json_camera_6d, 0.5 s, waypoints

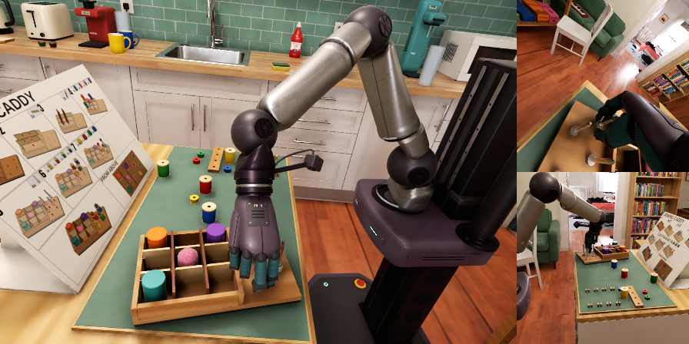R 3 172 508, -9 86 51, 12 52 -85, 13, tips 14 32 125, 24 61 126, 6 60 124, -10 40 65, -22 40 58. Base. Camera 1310, 10 -85 -52
{"arm": {"position": [0.003, 0.172, 0.508], "rotation": [0.988, 0.016, 0.153, 0.123, 0.518, -0.847], "gripper": 0.013, "thumb": [0.014, 0.032, 0.125], "index": [0.024, 0.061, 0.126], "middle": [0.006, 0.060, 0.124], "ring": [-0.010, 0.040, 0.065], "little": [-0.022, 0.040, 0.058]}, "base": [0.000, 0.000, 0.000]}

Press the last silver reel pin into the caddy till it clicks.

{"arm": {"position": [0.003, 0.163, 0.505], "rotation": [0.989, 0.011, 0.150, 0.122, 0.528, -0.840], "gripper": 0.039, "thumb": [0.015, 0.019, 0.124], "index": [0.024, 0.074, 0.125], "middle": [0.006, 0.080, 0.127], "ring": [-0.010, 0.040, 0.065], "little": [-0.022, 0.040, 0.059]}, "base": [0.000, 0.000, 0.000]}
